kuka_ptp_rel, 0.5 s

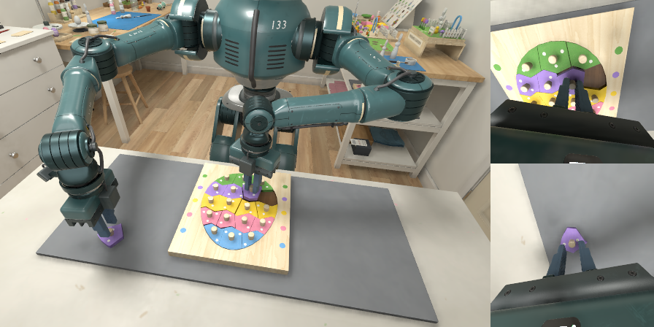R joints 88 26 -99 54 -86 81 -71, 605 -230 52, -1 0 -100, -99 -16 1, 24. L joints 87 26 -97 103 -94 83 59, 421 59 57, 0 0 -100, 32 95 0, 12. Torso joints 307. Base. Camera 885 113 529, -75 -12 -65, -19 98 4

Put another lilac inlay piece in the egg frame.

R: PTP_REL {A1 -1.54, A2 -0.58, A3 -0.21, A4 -1.22, A5 -0.42, A6 -1.44, A7 -0.54}
L: PTP_REL {A1 -1.05, A2 -0.60, A3 -0.66, A4 -0.63, A5 -1.08, A6 -0.86, A7 -0.59}
L: GRIP(0.5)
